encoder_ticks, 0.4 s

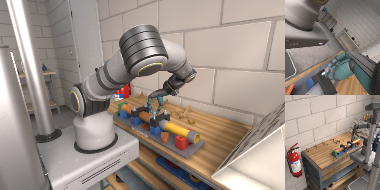R joints 89 57 84 117 -16 76 -102, 330 -25 148, -6 11 -99, -33 93 13, 13, tips 12 25 105, 19 50 105, 4 50 105. Torso joints 576. Base. Camera -129 -468 411, 63 72 -28, 74 -67 -4
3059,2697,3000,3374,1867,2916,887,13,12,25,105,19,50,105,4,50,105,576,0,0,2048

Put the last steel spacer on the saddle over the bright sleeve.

3053,2702,2987,3379,1859,2904,884,0,13,39,101,18,41,102,4,45,103,576,0,0,2048
